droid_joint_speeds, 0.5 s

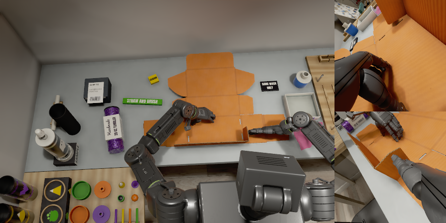R joints 16 52 -34 97 102 -75 5, 357 -181 857, -71 49 -51, 69 61 -38, 23, tips 47 87 62, 21 120 82, 4 126 89, -15 119 85, -34 103 72. L joints 44 28 -62 79 78 -57 -50, 504 56 794, 2 0 -100, -13 99 -1, 81, tips 12 10 103, 18 -88 105, 4 -90 105, -11 -90 102, -24 -88 86. Torso joints 752. Base. Camera -39 188 2113, 42 3 -91, -4 -100 -5

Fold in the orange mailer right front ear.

[0.33, -0.08, -0.50, -0.07, 0.23, 0.02, 0.43, 0.71, 0.000, 0.000, 0.000, -0.001, -0.003, 0.001, 0.000, 0.005, -0.004, 0.000, 0.000, 0.000, 0.000, 0.000, 0.000, 0.00, 0.00, 0.00, 0.00, 0.00, 0.00, 0.00, 0.00, 0.000, 0.000, 0.000, 0.000, 0.000, 0.000, 0.000, 0.000, 0.000, 0.000, 0.000, 0.000, 0.000, 0.000, 0.000, -0.001, 0.000, 0.000, 0.000]
